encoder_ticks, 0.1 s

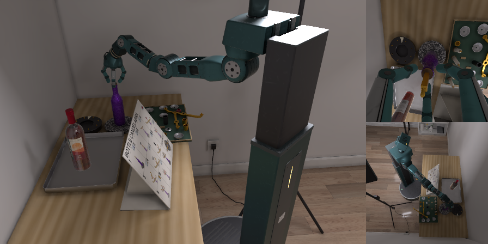R joints -7 71 40 13 -63 161, 768 106 269, 16 2 -99, -90 -41 -16, 46, tips 0 -32 153, 27 16 152, -27 16 152. Torso joints 612. Base. Camera -511 856 901, 61 -59 -52, -70 -71 -2
1969,2853,2500,2192,1332,3878,46,0,-32,153,27,16,152,-27,16,152,612,0,0,2048

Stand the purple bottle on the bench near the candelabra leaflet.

1969,2831,2491,2196,1363,3870,46,0,-32,153,27,16,152,-27,16,152,612,0,0,2048
